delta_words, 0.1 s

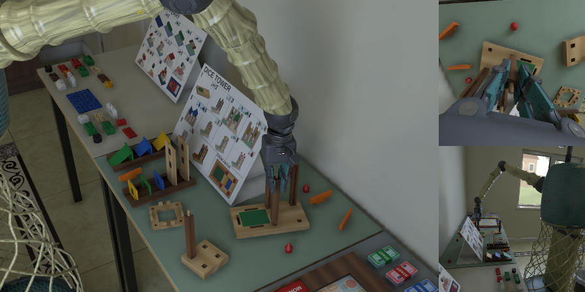R 137 961 1166, -1 100 1, -99 0 -17, 18. Base. Camera 1140, -1 58 81, 100 2 0

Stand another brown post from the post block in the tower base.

R right 1 down 1 near 2 tipaway 0 close 17 B500500500
